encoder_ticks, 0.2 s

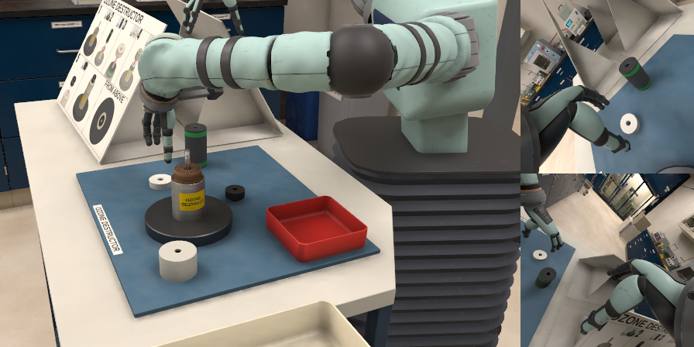R joints 132 41 -87 104 -122 96 -117, 469 31 1113, 0 0 -100, 100 0 0, 81, tips 13 -10 103, 18 89 104, 3 90 105. L joints 88 74 -80 90 -74 60 121, 561 229 946, 0 0 -100, -39 92 0, 68, tips 13 1 105, 18 -79 105, 3 -80 105. Torso joints 207. Base. Camera 456 1151 1341, -7 -90 -43, -100 6 3
3554,2518,1056,3235,659,3143,722,81,13,-10,103,18,89,104,3,90,105,3047,2886,1142,3072,1207,2725,3423,68,13,1,105,18,-79,105,3,-80,105,207,0,0,2048

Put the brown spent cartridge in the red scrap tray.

3554,2517,1056,3235,659,3143,722,81,13,-10,103,18,89,104,3,90,105,3082,2955,1153,3104,1206,2768,3449,68,13,1,105,18,-80,105,3,-80,106,207,0,0,2048
